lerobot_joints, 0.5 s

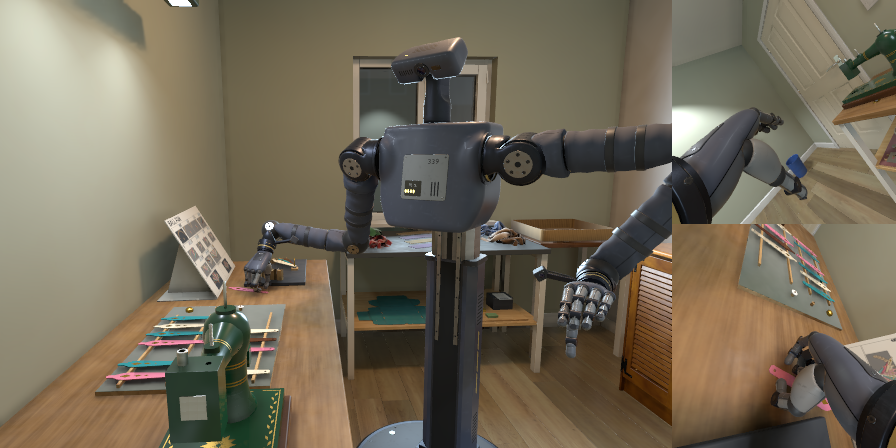R joints -28 17 72 93 67 -91 -77, 147 -582 4, -1 0 -100, 97 25 -1, 13, tips 18 27 107, 17 67 108, 7 43 75, -10 41 66, -22 39 59. L joints -13 98 -66 132 -77 -77 145, 337 379 153, 72 0 -70, -70 0 -72, 96, tips 15 12 123, 21 -106 124, 4 -106 125, -13 -107 122, -28 -104 102. Torso joints 711. Base. Camera 1126 480 459, -79 -60 -16, -60 80 -1
{"right_j1.pos": -27.7, "right_j2.pos": 16.8, "right_j3.pos": 72.2, "right_j4.pos": 92.7, "right_j5.pos": 67.4, "right_j6.pos": -90.6, "right_j7.pos": -76.6, "right_grip.pos": 14, "right_thumb_x.pos": 17.7, "right_thumb_y.pos": 27.2, "right_thumb_z.pos": 106.6, "right_index_x.pos": 17.2, "right_index_y.pos": 67.0, "right_index_z.pos": 107.8, "right_middle_x.pos": 6.5, "right_middle_y.pos": 43.4, "right_middle_z.pos": 74.6, "right_ring_x.pos": -10.2, "right_ring_y.pos": 40.5, "right_ring_z.pos": 66.0, "right_little_x.pos": -21.7, "right_little_y.pos": 38.9, "right_little_z.pos": 59.3, "left_j1.pos": -13.5, "left_j2.pos": 98.1, "left_j3.pos": -65.7, "left_j4.pos": 132.2, "left_j5.pos": -77.0, "left_j6.pos": -77.4, "left_j7.pos": 144.5, "left_grip.pos": 100, "left_thumb_x.pos": 15.1, "left_thumb_y.pos": 12.0, "left_thumb_z.pos": 123.1, "left_index_x.pos": 21.1, "left_index_y.pos": -105.7, "left_index_z.pos": 124.2, "left_middle_x.pos": 4.0, "left_middle_y.pos": -106.2, "left_middle_z.pos": 125.3, "left_ring_x.pos": -12.5, "left_ring_y.pos": -106.9, "left_ring_z.pos": 121.6, "left_little_x.pos": -28.1, "left_little_y.pos": -104.4, "left_little_z.pos": 102.2, "t1.pos": 710.6, "forward.pos": 0.0, "left.pos": 0.0, "turn_left.pos": 0.0}

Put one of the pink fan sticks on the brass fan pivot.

{"right_j1.pos": -27.3, "right_j2.pos": 16.6, "right_j3.pos": 71.6, "right_j4.pos": 91.1, "right_j5.pos": 66.9, "right_j6.pos": -89.5, "right_j7.pos": -77.9, "right_grip.pos": 12, "right_thumb_x.pos": 17.6, "right_thumb_y.pos": 29.6, "right_thumb_z.pos": 106.6, "right_index_x.pos": 17.8, "right_index_y.pos": 64.8, "right_index_z.pos": 107.9, "right_middle_x.pos": 6.5, "right_middle_y.pos": 43.4, "right_middle_z.pos": 74.7, "right_ring_x.pos": -10.2, "right_ring_y.pos": 40.5, "right_ring_z.pos": 66.1, "right_little_x.pos": -21.4, "right_little_y.pos": 38.9, "right_little_z.pos": 59.3, "left_j1.pos": -13.4, "left_j2.pos": 98.1, "left_j3.pos": -65.6, "left_j4.pos": 132.3, "left_j5.pos": -76.9, "left_j6.pos": -77.4, "left_j7.pos": 144.4, "left_grip.pos": 100, "left_thumb_x.pos": 15.1, "left_thumb_y.pos": 12.0, "left_thumb_z.pos": 123.1, "left_index_x.pos": 21.1, "left_index_y.pos": -105.7, "left_index_z.pos": 124.2, "left_middle_x.pos": 4.0, "left_middle_y.pos": -106.2, "left_middle_z.pos": 125.3, "left_ring_x.pos": -12.5, "left_ring_y.pos": -106.9, "left_ring_z.pos": 121.5, "left_little_x.pos": -28.1, "left_little_y.pos": -104.4, "left_little_z.pos": 102.2, "t1.pos": 710.5, "forward.pos": 0.0, "left.pos": -0.1, "turn_left.pos": 0.0}
